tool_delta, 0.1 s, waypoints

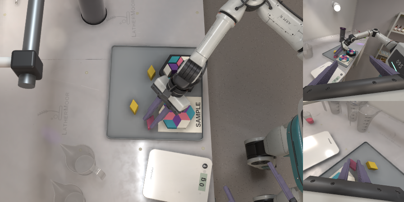R 0 1460 421, -47 79 -39, -64 0 77, 25. L 276 1229 185, -30 36 88, 84 -33 42, 128. Camera 2414, 0 95 32, 100 0 0

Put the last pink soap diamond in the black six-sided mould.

R519504462501500499495 L500500500
